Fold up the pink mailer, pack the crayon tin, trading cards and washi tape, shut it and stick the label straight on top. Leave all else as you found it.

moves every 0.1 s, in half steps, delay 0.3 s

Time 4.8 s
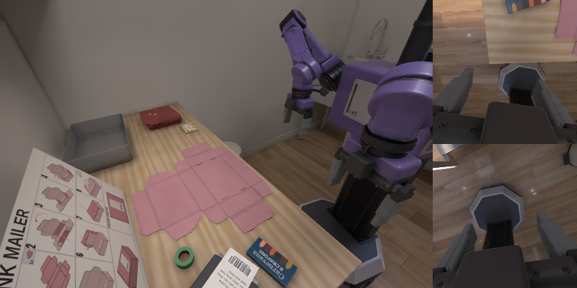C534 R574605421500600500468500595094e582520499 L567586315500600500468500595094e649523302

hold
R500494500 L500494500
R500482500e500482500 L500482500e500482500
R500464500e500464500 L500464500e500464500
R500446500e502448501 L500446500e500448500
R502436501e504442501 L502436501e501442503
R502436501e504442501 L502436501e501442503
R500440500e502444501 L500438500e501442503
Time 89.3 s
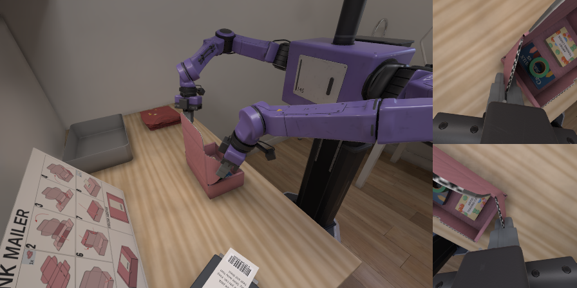C534 R468602421490597477407499537002e508534509 L499607362457590511524500597006e589535308

R528508483491574507500e502468473 L497504535495426513500
R527510485488568510500e503470475 L497504531494438517500
R526512486486558514500e501478479 L501508526492450521500
R528516493483544522500e503486491 L505512521490466528500
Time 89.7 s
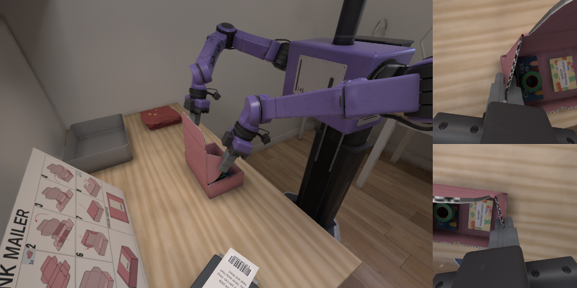C534 R473602419477596481432498574002e509529507 L500608368453588490480501598006e580528316

R527520502481528527500 L511516517485478535500
R527524508481514534500 L514520514482488538500
R526526512480506535500 L515522512480494537500
R522528510482502536500 L514522509480498537500
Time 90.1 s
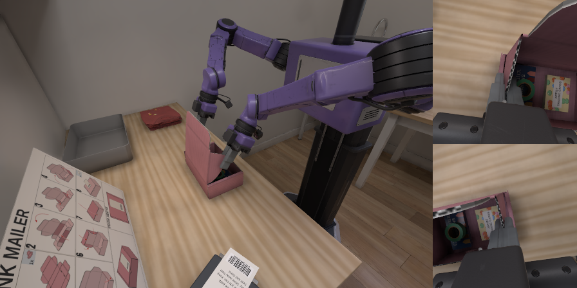C534 R477604417462591482459501591002e509524504 L500610372448581472454501589006e571524326

R520528510483500534500 L512522509480500535500e462526539
R517526506486500531500 L511522506484502532500e465530536
R514524507488498527500 L509520505483502528500e468530533
R510518508495492524500 L510516502484510520500e480524520
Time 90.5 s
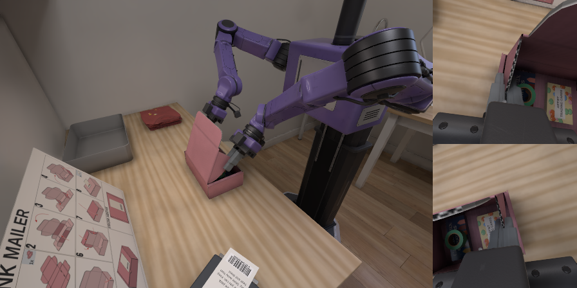C534 R481608418445579474462504593002e510526507 L503613373434565462450499587006e566524333

R505514510503484520500 L510510497483516511500e494520500
R498506512511476515500 L507504494485520501500e508512479
R496502511517474511500 L505500491488518498500e513510471
L505498493493512495500e513506477
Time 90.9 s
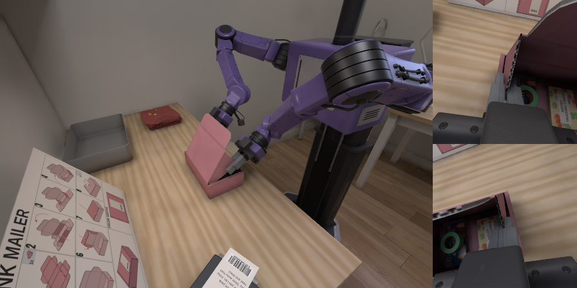C534 R483611419434569468460504592002e509531508 L504616374425552459452499588006e561529339

R497500503509490503500
L501500498498502499500
hold
L500500500
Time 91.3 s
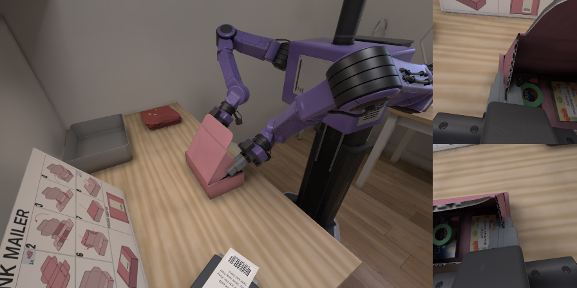C534 R483612421435566464448495585002e510531512 L505617373421549464461506592006e562531335

hold
R497502501502502501514
hold
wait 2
R512502509
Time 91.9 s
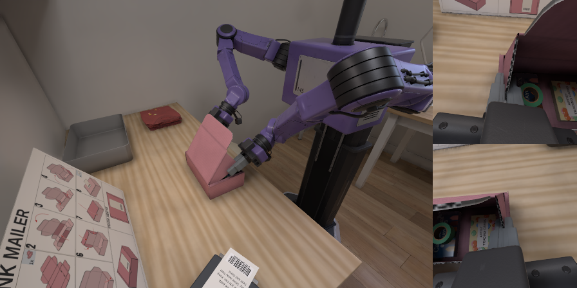C534 R483612421435567463447494584002e510531512 L505617373421549464462506592006e563531334

R531508520
R546514530
R549514533
R531510542501500498500
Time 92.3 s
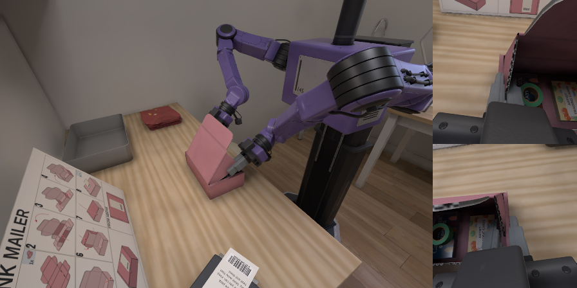C534 R483612421434567464447494585016e510531511 L505617373421549464462506592006e563531334

R500500558505500493500
R470488574507496492500
R450472584508488495500
R443460568515472493506
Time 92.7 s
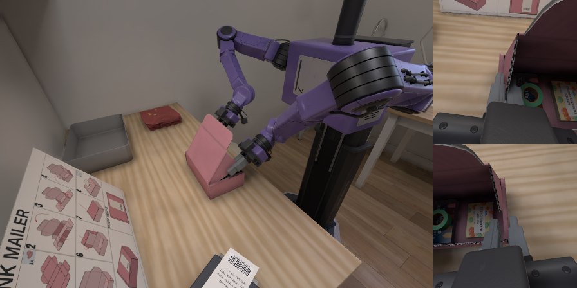C534 R490614426435567464447494585016e511533516 L505617373421549464462506592006e563531334

R444444537527454485500e563466555
R447434504541438477504e527416491
R449424481547432473500e498398448
R453424461548428473507e476404416
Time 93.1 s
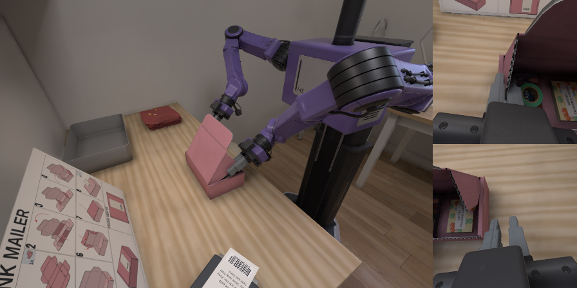C534 R484611439439571464442491581022e523534533 L505617373421549464462506592006e563531334

R462428441550426474500e457424392
R472438426552422475507e443444368
R479446413552420475500e439462349
R486452405550420474507e443480338
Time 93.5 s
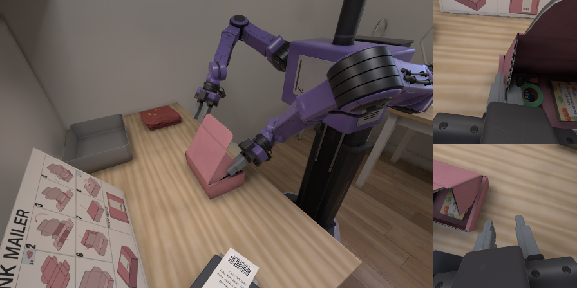C534 R475600439463586466417485553033e525521529 L505617373421549464462506592006e562531335

R497456401548422473500e453494329
R516466393541428470505e464510327
R544482382533434463500e475526326
R566496381524442458500e486540337
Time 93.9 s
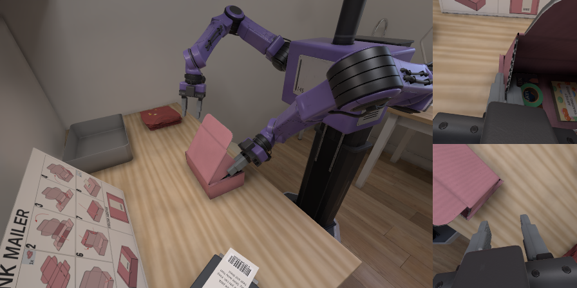C534 R470591427487598484401488508047e516513507 L505617373421549464462507592006e562531335

R572504392517452459500e496544357
R560504418512466468500e503540390
R538502450
R517502478503492493503
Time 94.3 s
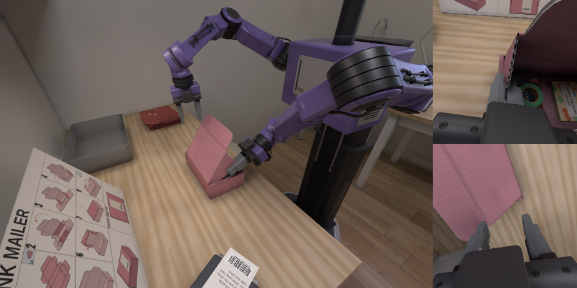C534 R475587409509599504405510469052e511516478 L505617373421549464462507592006e562531335

hold
hold
hold
hold
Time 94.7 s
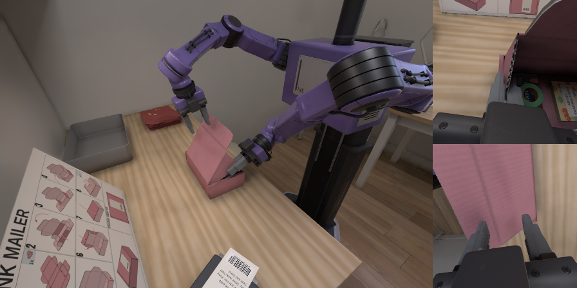C534 R483587398522597512414525456055e511521464 L505617373421549464462506592006e562531335

hold
hold
hold
R498500499
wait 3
R511508506
R521516512
